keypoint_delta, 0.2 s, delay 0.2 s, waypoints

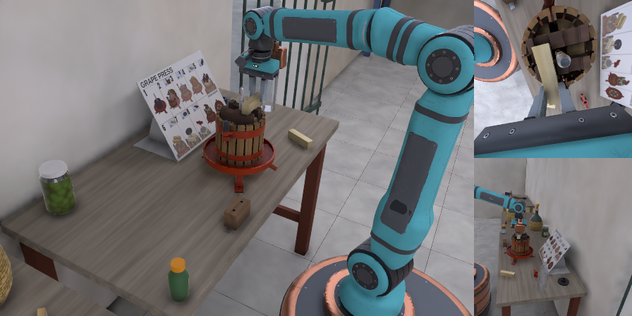R 86 594 1254, 1 100 0, -88 1 48, 23. Camera 837, 2 55 84, 100 -4 0

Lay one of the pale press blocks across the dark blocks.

R488496479481500511521500489
